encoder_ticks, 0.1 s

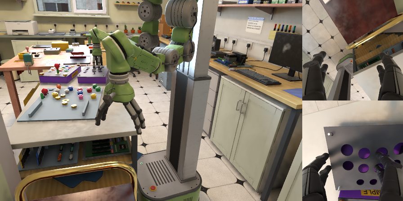R joints 53 1 64 38 133 130 6, 368 -580 59, 0 0 -100, 27 96 0, 115, tips 18 -66 147, 18 65 148, -18 65 148, -18 -66 148. L joints 38 -13 86 40 119 150 -138, 417 462 139, 0 0 -100, 79 -62 0, 126, tips 18 74 147, 18 -74 147, -18 -74 147, -18 74 147. Torso joints 744. Base. Camera 536 1050 494, -33 -85 -41, -94 34 3
2652,2061,2782,2479,3564,3523,2116,115,18,-66,147,18,65,148,-18,65,148,-18,-66,148,2485,1896,3032,2505,3400,3749,481,126,18,74,147,18,-74,147,-18,-74,147,-18,74,147,744,0,0,2048

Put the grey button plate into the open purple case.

2652,2061,2781,2479,3564,3523,2116,125,18,-71,147,18,69,148,-18,69,148,-18,-72,147,2485,1897,3032,2505,3400,3749,480,126,18,74,147,18,-74,147,-18,-74,147,-18,74,147,744,0,0,2048
